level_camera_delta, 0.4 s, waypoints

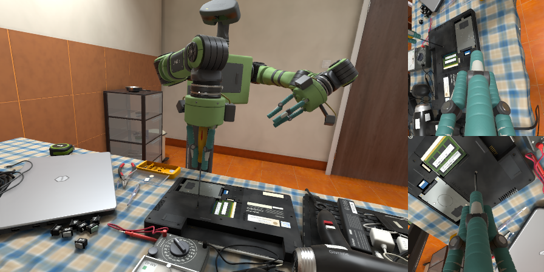R 5 195 475, -1 100 1, -39 1 -92, 13. L 219 123 663, -78 62 -8, 4 17 98, 24. Camera 340, 2 27 96, 100 -6 0

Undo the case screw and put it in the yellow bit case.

R501499499499624501487 L500499500499500499500
